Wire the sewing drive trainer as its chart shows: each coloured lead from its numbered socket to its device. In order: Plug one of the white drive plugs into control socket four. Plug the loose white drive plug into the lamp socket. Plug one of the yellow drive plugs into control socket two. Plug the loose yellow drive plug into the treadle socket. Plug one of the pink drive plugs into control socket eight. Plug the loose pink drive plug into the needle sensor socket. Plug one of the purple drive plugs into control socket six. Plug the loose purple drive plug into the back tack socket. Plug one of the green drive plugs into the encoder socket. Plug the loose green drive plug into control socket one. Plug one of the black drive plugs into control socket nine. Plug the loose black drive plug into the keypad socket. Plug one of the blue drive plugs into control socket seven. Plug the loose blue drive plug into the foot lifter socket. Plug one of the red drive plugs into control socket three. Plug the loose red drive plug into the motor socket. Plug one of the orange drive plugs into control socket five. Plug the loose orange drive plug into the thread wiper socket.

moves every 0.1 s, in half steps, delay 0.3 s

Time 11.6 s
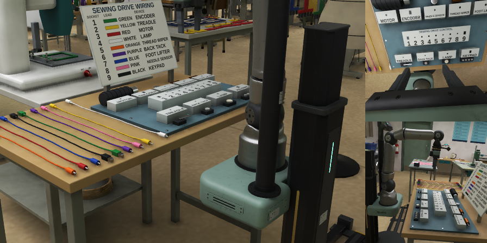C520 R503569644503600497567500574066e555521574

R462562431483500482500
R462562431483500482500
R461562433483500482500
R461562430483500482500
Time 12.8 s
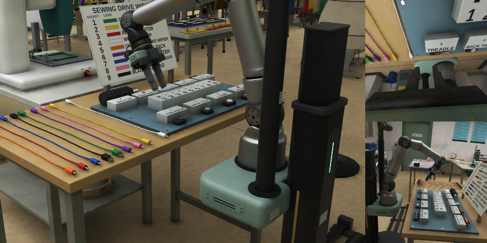C520 R478609600541584464567499575029e535526590

R483526468493500493500
R488518481496500496500
hold
R499502499
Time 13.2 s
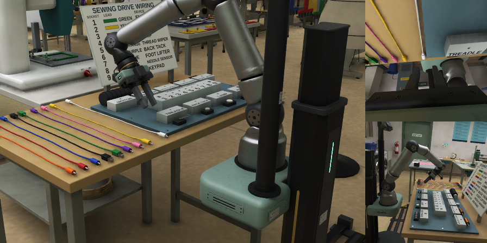C520 R472619589549575457566500575029e523532598

hold
hold
R511506491503500503500
R523514480506500505500
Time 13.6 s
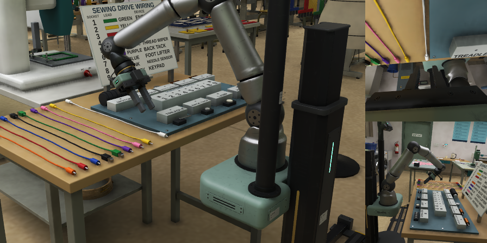C520 R470620587550574456566500575029e520534599

R536522465508500510500
R546530458509500511500
R550534456511500512500
R545536459509502511500
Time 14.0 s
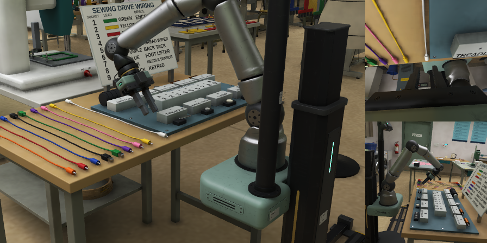C520 R474622584548577458566500575029e522532597

R534536468506502508500
R522536479504500504500
R514534488
R507532493501500501500
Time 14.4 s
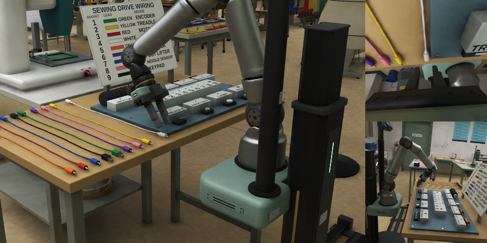C520 R484630574541583463567500574029e531527588

R495520488
R486506482
R480500480
R482498481
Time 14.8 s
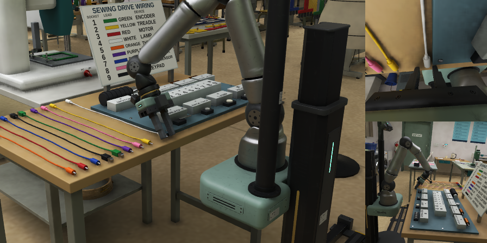C520 R487637572540585465567500574029e531527587

R490484491
R495470503
R487464521496502496500
R469464537493506493500
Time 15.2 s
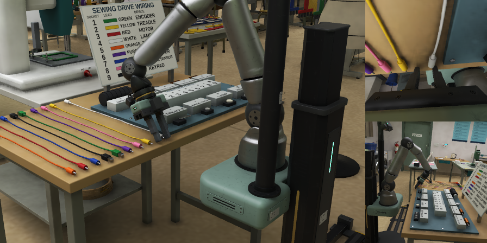C520 R483637568540585465567500574029e528528588

R459466549491508492500
R457470550491508492500
R463476547492506490500
R471482536494504492500
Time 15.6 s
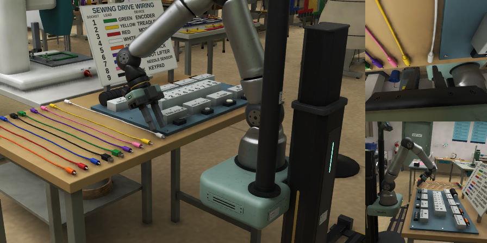C520 R478629573541582461569500572029e528528589

R479488524496504496500
R488492516497504497500
R493496507
hold
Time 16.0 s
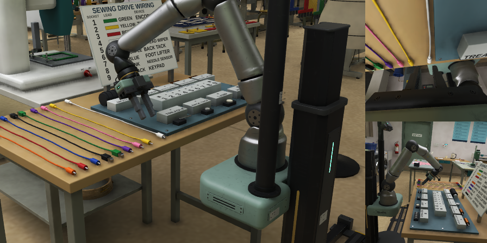C520 R470624583544577454572500569029e522532596

hold
hold
hold
hold
